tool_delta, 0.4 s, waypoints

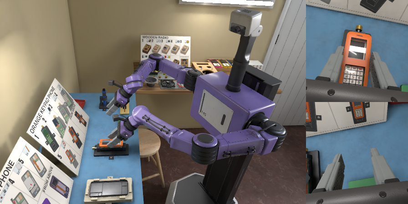R -183 715 968, -61 79 -6, -11 0 99, 49. L -153 777 800, -68 73 -7, -10 -1 99, 47. Base. Camera 848, 4 56 83, 100 -7 0

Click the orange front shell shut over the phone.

R500500500 L494500508501500500491 B500500500
